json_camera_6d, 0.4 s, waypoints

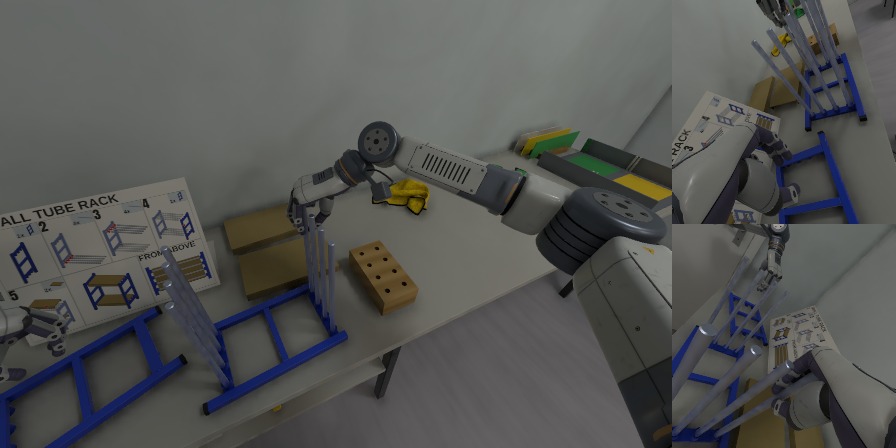R -62 6 570, -23 72 66, -96 -7 -26, 4, tips 15 36 124, 24 54 125, 7 55 126, -10 43 56, -22 41 51. L -455 205 413, 0 75 66, -56 55 -62, 30, tips 16 -24 124, 24 -70 126, 6 -70 125, -10 -40 66, -21 -39 60. Base. Camera 632, 0 -75 -66
{"right": {"position": [-0.062, 0.006, 0.570], "rotation": [0.139, 0.696, -0.705, -0.964, -0.067, -0.256], "gripper": 0.004, "thumb": [0.015, 0.036, 0.124], "index": [0.024, 0.054, 0.125], "middle": [0.007, 0.055, 0.126], "ring": [-0.010, 0.043, 0.056], "little": [-0.022, 0.041, 0.051]}, "left": {"position": [-0.455, 0.205, 0.413], "rotation": [0.831, 0.367, -0.418, -0.556, 0.548, -0.625], "gripper": 0.030, "thumb": [0.016, -0.024, 0.124], "index": [0.024, -0.070, 0.126], "middle": [0.006, -0.070, 0.125], "ring": [-0.010, -0.040, 0.066], "little": [-0.021, -0.039, 0.060]}, "base": [0.000, 0.000, 0.000]}

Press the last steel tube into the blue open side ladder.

{"right": {"position": [-0.063, 0.024, 0.586], "rotation": [0.134, 0.691, -0.710, -0.966, -0.069, -0.249], "gripper": 0.000, "thumb": [0.014, 0.044, 0.122], "index": [0.023, 0.050, 0.124], "middle": [0.006, 0.049, 0.123], "ring": [-0.010, 0.043, 0.056], "little": [-0.022, 0.041, 0.051]}, "left": {"position": [-0.455, 0.205, 0.413], "rotation": [0.831, 0.367, -0.418, -0.556, 0.548, -0.625], "gripper": 0.030, "thumb": [0.016, -0.024, 0.124], "index": [0.024, -0.070, 0.126], "middle": [0.006, -0.070, 0.125], "ring": [-0.010, -0.040, 0.066], "little": [-0.021, -0.039, 0.060]}, "base": [0.000, 0.000, 0.000]}
